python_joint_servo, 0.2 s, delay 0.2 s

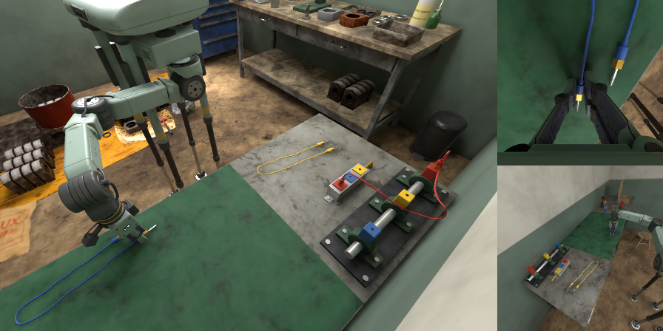R joints 94 98 -87 78 -80 96 69, 567 -474 19, -1 7 -100, -99 -10 1, 13. Torso joints 613. Base. Camera 1012 -448 637, -48 47 -74, 73 69 -3
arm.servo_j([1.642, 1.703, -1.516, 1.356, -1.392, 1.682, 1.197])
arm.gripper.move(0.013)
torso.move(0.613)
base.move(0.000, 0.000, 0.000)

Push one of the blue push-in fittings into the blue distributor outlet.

arm.servo_j([1.642, 1.718, -1.502, 1.348, -1.377, 1.697, 1.192])
arm.gripper.move(0.000)
